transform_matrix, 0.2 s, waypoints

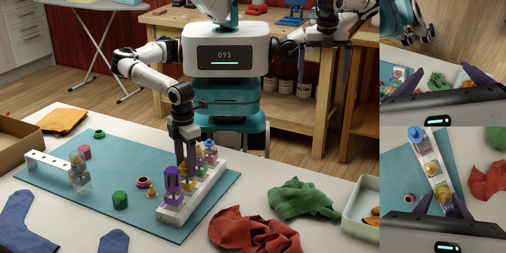R 550 -105 135, 0 0 -100, 79 61 0, 60. L 288 333 331, 0 0 -100, 0 100 0, 128. Base. Camera 1699 81 916, -87 -13 -48, -12 99 -5
right matrix: -0.615 0.789 0.002 0.550 0.789 0.615 0.002 -0.105 0.001 0.003 -1.000 0.135; gripper: 0.060
left matrix: -1.000 0.000 0.000 0.288 0.000 1.000 0.000 0.333 0.000 0.000 -1.000 0.331; gripper: 0.128
base: 0.000 0.000 0.000

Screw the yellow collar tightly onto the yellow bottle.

right matrix: -1.000 0.022 -0.004 0.550 0.022 1.000 -0.004 -0.105 0.004 -0.004 -1.000 0.135
left matrix: -1.000 0.000 0.000 0.287 0.000 1.000 0.000 0.333 0.000 0.000 -1.000 0.331
